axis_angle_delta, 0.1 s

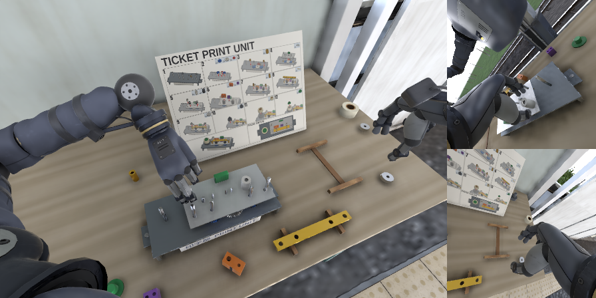R 510 -199 1052, 0 0 -100, 98 18 0, 54, tips 15 12 124, 24 81 125, 6 81 125, -10 40 66, -21 39 59. L 340 183 947, 6 -25 -97, 72 68 -13, 39, tips 15 -20 125, 23 -74 126, 6 -74 125, -10 -41 63, -22 -40 57. Base. Head 18 50. Camera 135 24 1378, 60 20 -77, 31 -95 0

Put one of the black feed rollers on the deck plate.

right position: 0.0 0.0 0.0; gripper: 5.4; thumb: 0.0 0.0 0.0; index: 0.0 0.0 0.0; middle: 0.0 0.0 0.0; ring: 0.0 0.0 -0.1; little: 0.0 0.0 0.0
left position: 1.5 2.1 2.4; rotation: 0.96 -0.28 0.06 0.1; gripper: 4.7; thumb: 0.0 0.4 0.0; index: 0.0 -0.4 0.0; middle: 0.0 -0.4 0.0; ring: 0.0 0.0 0.2; little: 0.0 0.0 0.1
base: 0.0 0.0 0.0
